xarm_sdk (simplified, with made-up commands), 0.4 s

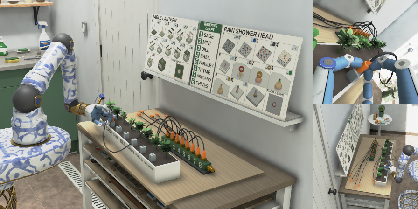R 443 24 974, 46 -89 -9, -85 -46 25, 8, tips 0 -15 134, 9 9 131, -3 7 130. Base. Camera -330 -1586 1623, 51 81 -31, 85 -53 0
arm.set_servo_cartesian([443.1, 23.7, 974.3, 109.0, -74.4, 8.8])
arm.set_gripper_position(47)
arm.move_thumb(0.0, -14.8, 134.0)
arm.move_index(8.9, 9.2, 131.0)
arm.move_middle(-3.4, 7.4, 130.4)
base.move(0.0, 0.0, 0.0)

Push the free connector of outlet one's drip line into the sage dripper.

arm.set_servo_cartesian([443.0, 23.9, 969.1, 107.7, -73.4, 10.2])
arm.set_gripper_position(0)
arm.move_thumb(0.0, 4.3, 119.7)
arm.move_index(-10.3, -6.4, 113.4)
arm.move_middle(10.4, -5.9, 113.8)
base.move(-0.1, 0.0, 0.0)
